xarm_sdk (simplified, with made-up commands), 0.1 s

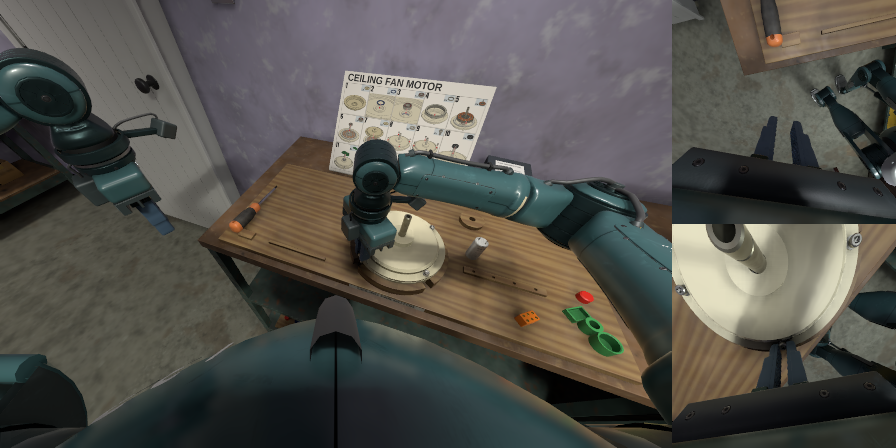R 381 -56 70, 0 0 -100, -91 -41 0, 10. L 371 303 174, 1 0 -100, -71 -71 0, 20. Base. Head 0 48. Camera 108 0 462, 67 0 -74, 0 -100 0
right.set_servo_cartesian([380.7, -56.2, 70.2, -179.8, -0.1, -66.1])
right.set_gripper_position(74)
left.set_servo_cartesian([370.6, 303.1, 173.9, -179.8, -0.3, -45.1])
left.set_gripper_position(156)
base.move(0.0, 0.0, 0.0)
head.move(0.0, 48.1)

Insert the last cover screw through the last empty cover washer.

right.set_servo_cartesian([381.0, -56.3, 65.7, -179.8, -0.1, -66.1])
right.set_gripper_position(0)
base.move(0.0, -0.1, 0.0)
head.move(-0.1, 48.0)
